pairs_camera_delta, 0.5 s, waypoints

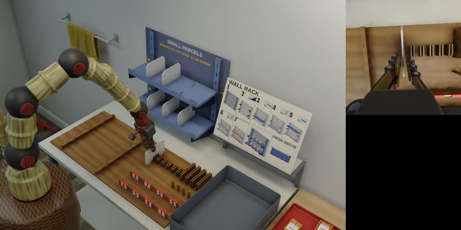R -106 161 1978, 16 66 73, 74 41 -53, 14. Camera 1425, 1 -80 -60

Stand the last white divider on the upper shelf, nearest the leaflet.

rotation rx=+0.1 ry=+0.0 rz=+0.0 grip=-14
